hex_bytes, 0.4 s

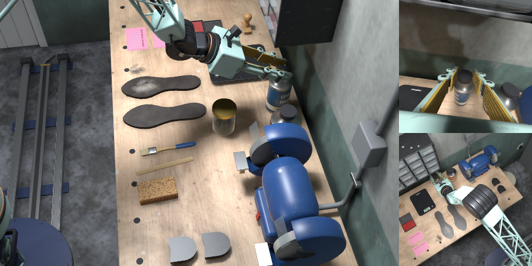R 236 1013 1033, 87 47 14, 16 0 -99, 47. Camera 1189, -1 79 61, 100 1 0

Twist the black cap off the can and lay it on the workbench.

80981F805AEA7FC655CB4
